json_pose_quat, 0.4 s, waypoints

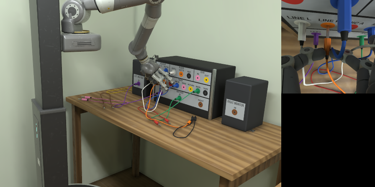R 588 58 148, 56 1 -83, 19 -97 12, 6, tips 0 -18 159, 30 95 176, 0 12 161, -30 94 176. Camera -419 -1528 599, 47 84 -27, 88 -48 3
{"arm": {"position": [0.588, 0.058, 0.148], "rotation": [0.030, 0.950, 0.110, 0.290], "gripper": 0.006, "thumb": [0.000, -0.018, 0.159], "index": [0.030, 0.095, 0.176], "middle": [0.000, 0.012, 0.161], "ring": [-0.030, 0.094, 0.176]}}

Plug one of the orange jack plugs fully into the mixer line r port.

{"arm": {"position": [0.596, 0.060, 0.152], "rotation": [0.022, 0.933, 0.121, 0.339], "gripper": 0.000, "thumb": [0.000, 0.004, 0.144], "index": [0.030, 0.094, 0.176], "middle": [0.000, -0.021, 0.135], "ring": [-0.030, 0.095, 0.176]}}
